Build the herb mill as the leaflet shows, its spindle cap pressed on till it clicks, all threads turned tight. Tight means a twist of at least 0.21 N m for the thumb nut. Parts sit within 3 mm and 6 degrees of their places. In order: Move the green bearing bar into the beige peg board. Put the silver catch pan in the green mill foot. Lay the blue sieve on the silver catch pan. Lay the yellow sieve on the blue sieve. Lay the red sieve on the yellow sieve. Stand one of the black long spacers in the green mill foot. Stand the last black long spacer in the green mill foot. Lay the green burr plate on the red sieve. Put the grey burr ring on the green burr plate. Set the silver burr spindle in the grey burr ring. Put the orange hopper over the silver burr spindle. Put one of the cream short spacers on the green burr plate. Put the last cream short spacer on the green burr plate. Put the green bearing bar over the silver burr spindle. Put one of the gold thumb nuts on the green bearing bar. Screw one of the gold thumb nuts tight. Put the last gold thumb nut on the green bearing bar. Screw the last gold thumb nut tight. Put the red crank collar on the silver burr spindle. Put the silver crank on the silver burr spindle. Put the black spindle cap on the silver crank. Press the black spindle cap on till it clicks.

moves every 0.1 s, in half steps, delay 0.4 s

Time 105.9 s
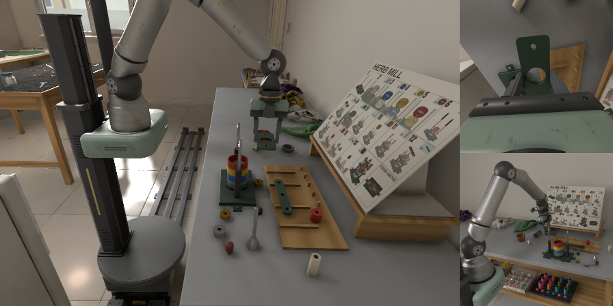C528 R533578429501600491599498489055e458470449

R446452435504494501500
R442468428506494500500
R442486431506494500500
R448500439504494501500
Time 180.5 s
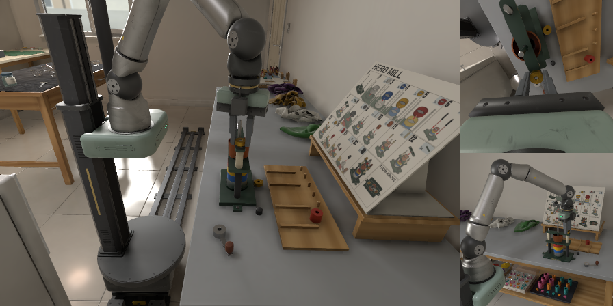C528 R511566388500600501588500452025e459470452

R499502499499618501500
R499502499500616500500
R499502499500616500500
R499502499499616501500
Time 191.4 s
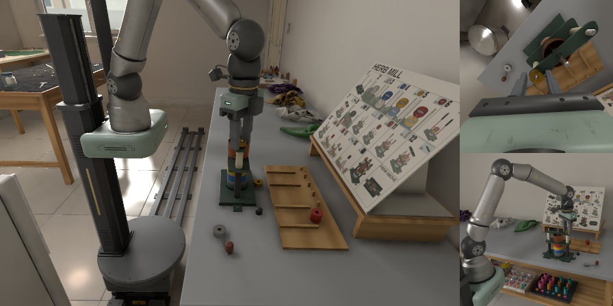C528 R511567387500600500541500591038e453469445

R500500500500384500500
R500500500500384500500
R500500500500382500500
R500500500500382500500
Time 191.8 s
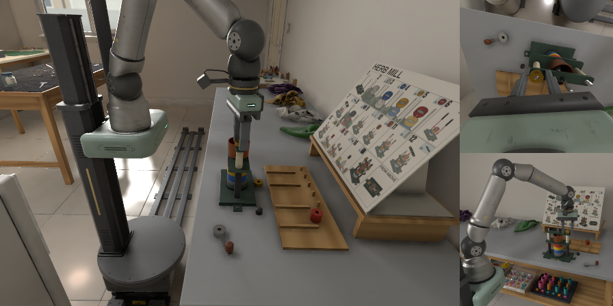C528 R511567387500600500455500589038e450469441

R499500499500384500500
R500500500500384500500
R500500500500392500500
R500500500500434500500
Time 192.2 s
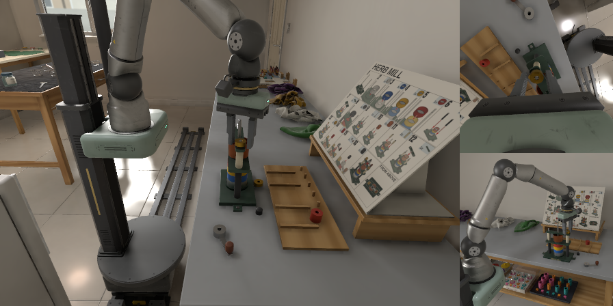C528 R511566387500600500402500520038e446469437

R500500500500478500500
R500500500500496500500
hold
hold
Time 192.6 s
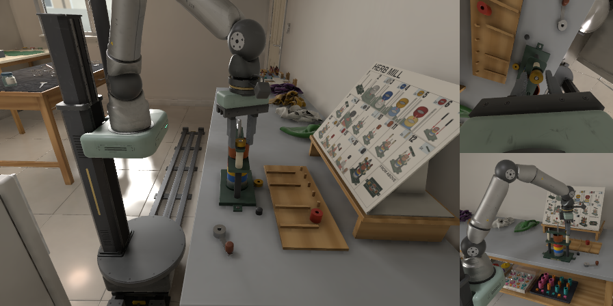C528 R511566387500600500414500450038e444469434

R500500500500502500481
hold
hold
hold
R500500500500508500500
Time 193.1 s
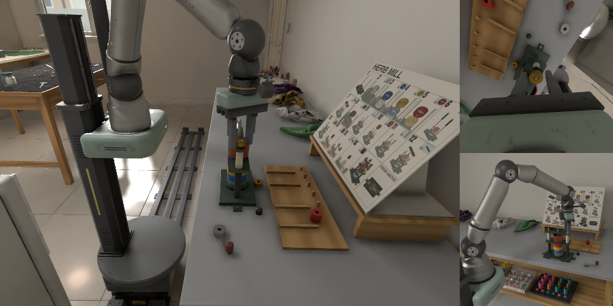C528 R511566387500600500415500448038e444469434

R500500500500548500492
R500500500500592500500
R500502500500612500500
R500502500500616500500
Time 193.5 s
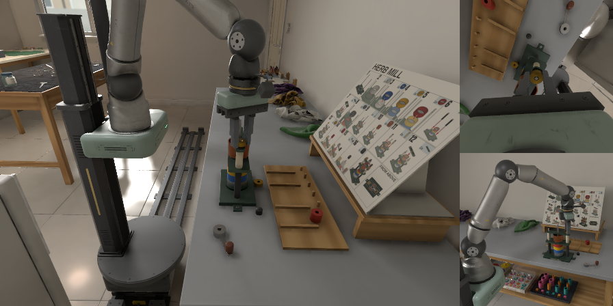C528 R511566387500600500414500449025e444469434

R501502501500616500500
R501502501500616500500
R501502501500614500500
R503502500500614500500
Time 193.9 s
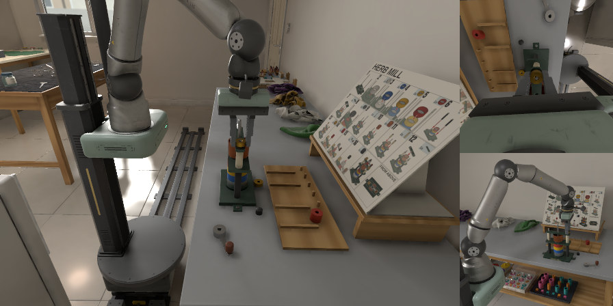C528 R510566387500600500401500516025e447469438

R503502500500616500500
R503502500500616500500
R503502500500616500500
R504502498500616500500
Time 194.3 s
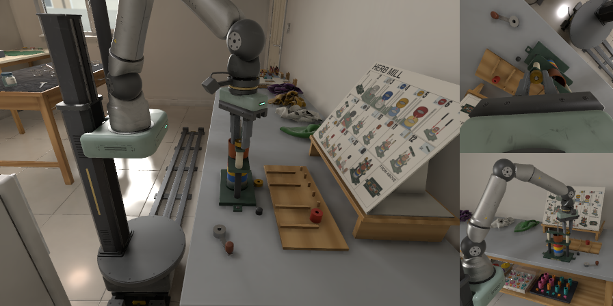C528 R510566387500600500450500586025e450469442

R503502497500616500500
R503502497500616500500
R503502497500614500500
R503502497500616500500
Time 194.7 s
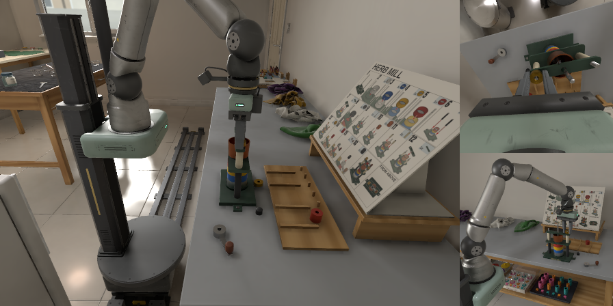C528 R510566387500600500536500593025e453469445

R501502496500616500500
R501502496500616500500
R501502496499616501500
R500502497499616501500
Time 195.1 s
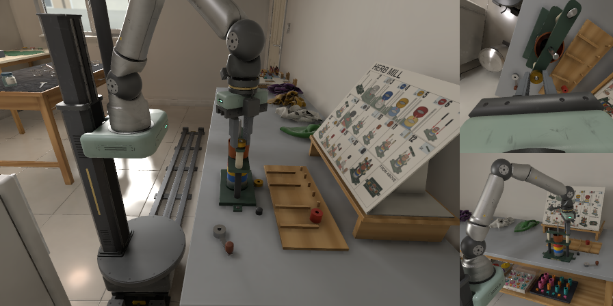C528 R510567388500600500595500532025e457470449

R500502497499616501500
R500502497500616500500
R500502497500616500500e530516526
R499502499500614500500
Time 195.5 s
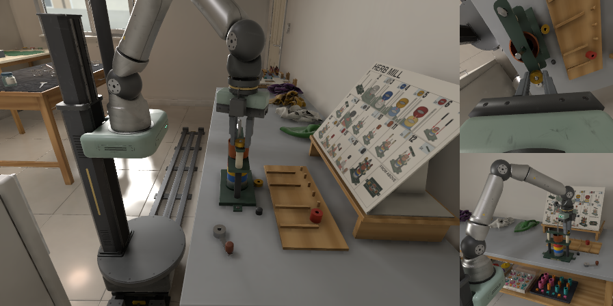C528 R511567387500600500584500446025e461471454

R499502499499614501500
R499502499499616501500
R499502499500616500500
R499502499500608500500
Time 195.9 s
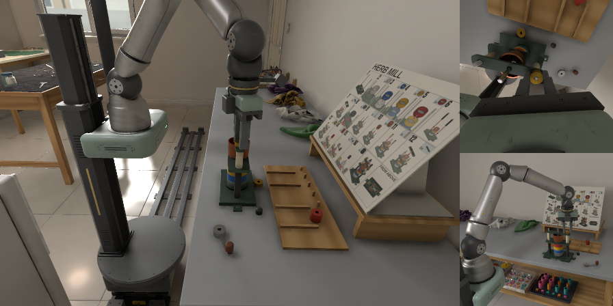C528 R511567387500600500512500401025e467474459

R500500500500568500500
hold
hold
hold
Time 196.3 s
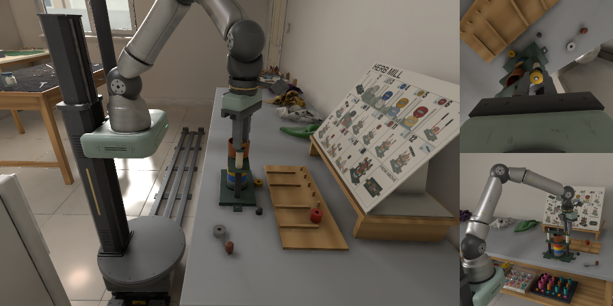C528 R511567387501600500432500427025e474478464

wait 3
R500502503
hold
R500502503501502501500
hold
R500502503500502500512
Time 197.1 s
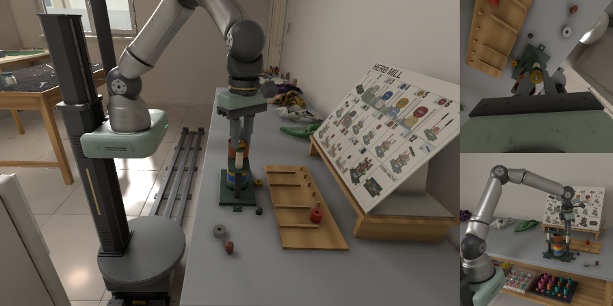C528 R511567387500600500419500442026e474479465

hold
R500500500
hold
R500496500
R500474500
R500450500500494500500
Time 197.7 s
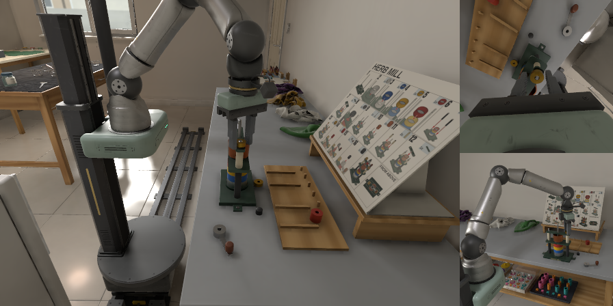C528 R511567388500600500418500442038e474479465

R504444501497466497500
R511450505494436494500
R520468508494426494500
R529488513496426493500
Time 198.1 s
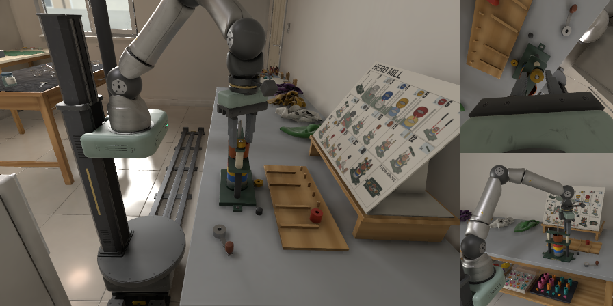C528 R511563387500600500419500442038e472477466

R534512513496422490500
R533526515497416489500
R534534516500414489500
R534536516503414489500
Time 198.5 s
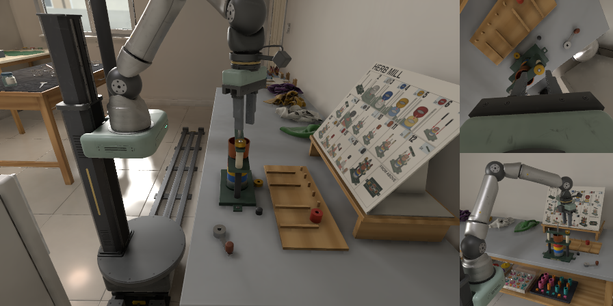C528 R514554389505600497453500411038e465472465

R530538515504412490500
R530538515504414490500
R531536516507414490500
R531536516508414491500
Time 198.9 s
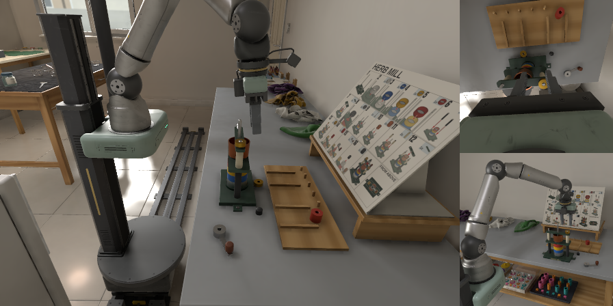C528 R522560392514599502516500401038e464472459

R530538515510414493500
R529536516511414494500
R529536516511414497500
R529536516510412498508
